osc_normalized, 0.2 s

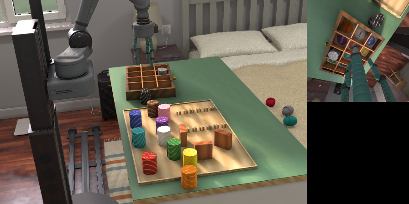R 421 187 158, 0 1 -100, -42 -91 -1, 70. Base. Camera 156 -1715 861, 14 89 -44, 98 -18 -5

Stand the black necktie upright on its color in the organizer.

[-0.063, -0.284, -0.033, 0.000, 0.000, 0.000, -0.09, 0.000, 0.000, 0.000]
